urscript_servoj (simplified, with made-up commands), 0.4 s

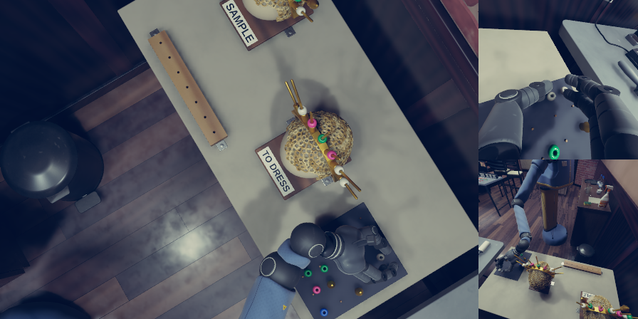R joints -6 47 13 74 31 -79 128, 467 -1090 59, -20 -76 -61, -95 0 31, 20, tips 0 -22 176, 15 21 178, -15 21 178. Torso joints 786. Base. Camera 575 -757 1520, 9 1 -100, -2 -100 -1
servoj([-0.1001, 0.8184, 0.2239, 1.2876, 0.5342, -1.3811, 2.2423])
rq_move(221)
set_thumb([0.000, -0.022, 0.176])
set_index([0.015, 0.021, 0.178])
set_middle([-0.015, 0.021, 0.178])
set_torso([0.786])
set_base([0.000, 0.000, 0.0000])

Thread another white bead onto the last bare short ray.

servoj([-0.0912, 0.7988, 0.2211, 1.2673, 0.5351, -1.3459, 2.2423])
set_thumb([0.000, -0.022, 0.177])
set_base([0.000, 0.000, 0.0002])
